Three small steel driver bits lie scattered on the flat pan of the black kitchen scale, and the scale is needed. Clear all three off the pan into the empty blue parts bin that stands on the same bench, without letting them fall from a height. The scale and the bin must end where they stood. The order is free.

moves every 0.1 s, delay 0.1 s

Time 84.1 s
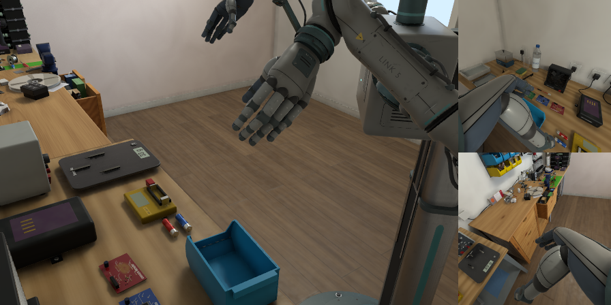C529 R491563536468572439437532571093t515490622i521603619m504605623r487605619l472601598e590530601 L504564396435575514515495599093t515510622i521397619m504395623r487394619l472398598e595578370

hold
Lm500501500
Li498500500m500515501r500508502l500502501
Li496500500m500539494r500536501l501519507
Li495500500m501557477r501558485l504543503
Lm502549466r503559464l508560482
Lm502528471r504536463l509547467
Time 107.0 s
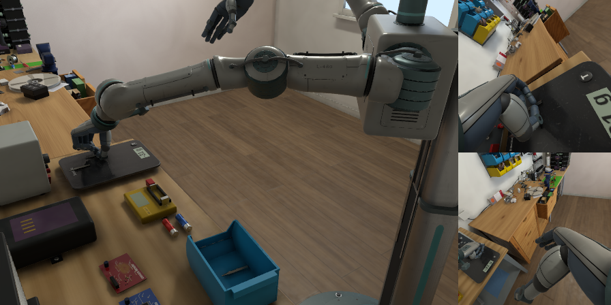C529 R491563536468572439437532571093t515490622i521603619m504605623r487605619l472601598e590530601 L412630475488599492577504436000t518461603i520446603m507466583r492469575l483469566e518568457

L500489501m500501496r500501496l501501496
L500487501m500501496r500501496l501500497
L500485500m500501496r500501496l501500498
L500485499
L500485500t500496499m500500497r500500496l500499498
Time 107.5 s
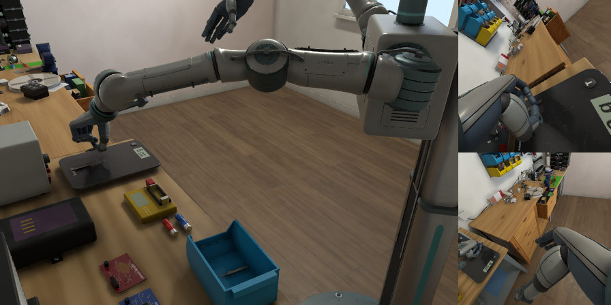C529 R491563536468572439437532571093t515490622i521603619m504605623r487605619l472601598e590530601 L412624475488599492577504436000t518461603i520446603m507468576r492471569l483470561e519565459

L500488500
L500493500
Li500504498m500499498r500500497
hold
Lt500498498i500503498m500499500r500500499l501500502
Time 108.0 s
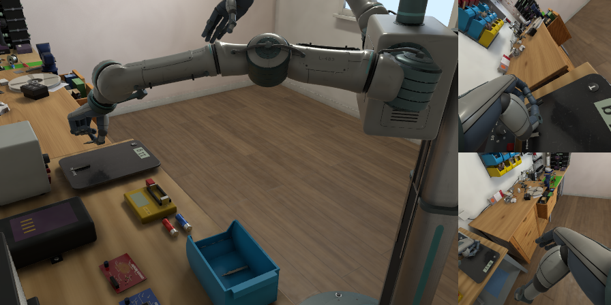C529 R491563536468572439437532571093t515490622i521603619m504605623r487605619l472601598e590530601 L412620475488599491577504436000t518460604i520446603m507467573r492471566l483469558e519562459

L501498499t500498499i500502499m500500503r499500501l501500503
L507490491501501502500m500500504r499500502l501500504
L515482483502502505500m500500504r499500502
L523476474503503508500l500500503
L529475469503503510500e520444502
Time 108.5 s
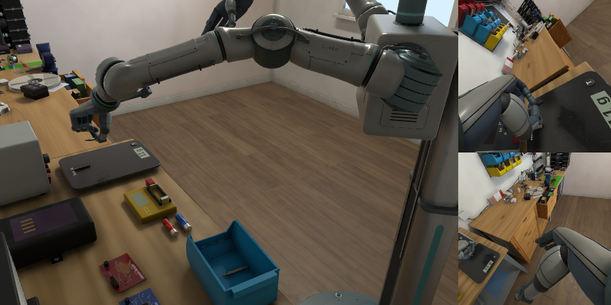C529 R491563536468572439437532571093t515490622i521603619m504605623r487605619l472601598e590530601 L416615470483598494575509434000t518461604i519446603m507467577r492471569l483469561e522553463

L533478463503504511500
L535483460502505512500t500497498
L535489459501505511500i501503498
L535493459500504510500m500500499r500500498l501500500
L536496458498504507500t501496497i501504497m500500497r500500497l501500499
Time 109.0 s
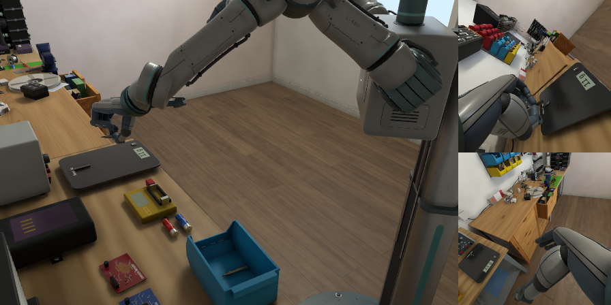C529 R491563536468572439437532571093t515490622i521603619m504605623r487605619l472601598e590530601 L433605450462592499566526429000t518460604i520446603m507467577r491471570l482469562e533527459

L536499458497504504500t500496498r500500496l501500498
L536501456495505501500m500500497
L535501456494504498500r500500497
L536501456494504497500
L535501458494504497500
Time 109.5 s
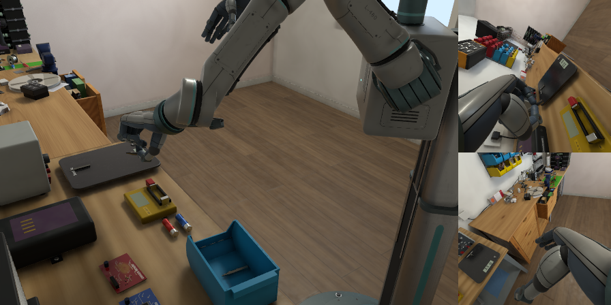C529 R491563536468572439437532571093t515490622i521603619m504605623r487605619l472601598e590530601 L452604428457590495559524423000t518460604i520446603m507467574r492471567l482469559e540516448

L536500457494504496500
L535500458494504496500
L534501458495504493500
L534501459496503490500
L534500458498503487500
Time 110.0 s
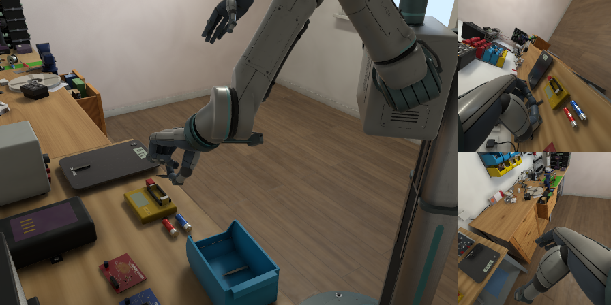C529 R491563536468572439437532571093t515490622i521603619m504605623r487605619l472601598e590530601 L471604405464593489554511416000t518460604i520446603m507467573r492471567l482469559e545512438

L534501459500504486500
L534503458501504486500
L534504458503503487500
L534507459504503488500
L533512462504503490500i500503498r500500498
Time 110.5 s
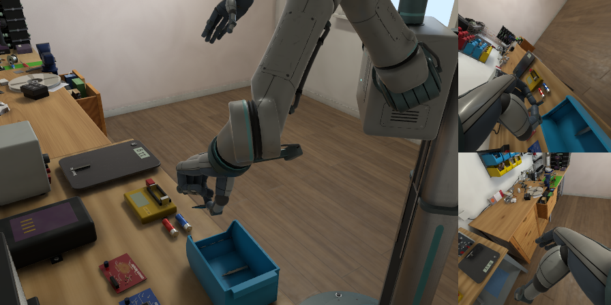C529 R491563536468572439437532571093t515490622i521603619m504605623r487605619l472601598e590530601 L490605383486599493549501413000t518460604i520446603m507467573r492471567l482469559e544514426

L527521471503502494500e492517477
L521528479501501496500t500497498i500502499m500500501r500500499l501500501
L513531491500500498500m500500503r500500501l501500503
L507533499r500500502
L504531501m500499503l501499503
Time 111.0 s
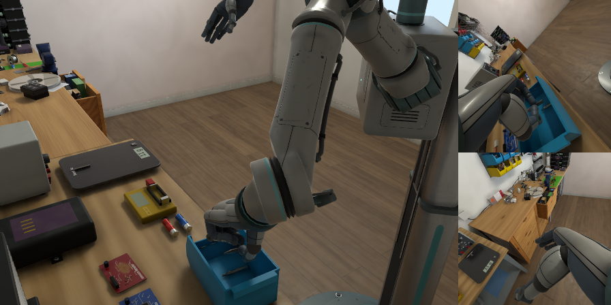C529 R491563536468572439437532571093t515490622i521603619m504605623r487605619l472601598e590530601 L502619372494600497547500412000t517460604i519446603m507467575r492471568l483470560e541522413

L502527501
L501522501
L501518500
L500513500
L500509500
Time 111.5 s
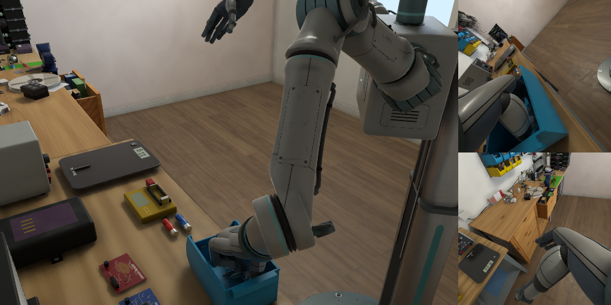C529 R491563536468572439437532571093t515490622i521603619m504605623r487605619l472601598e590530601 L503632372494600497547500412000t517460604i519446603m507466577r492471569l483469562e538529409

L500504500
hold
Lm500500501r499500500l500500502
hold
Lt500498499i500502499
Lt500499500i500501500r500500499l501500500
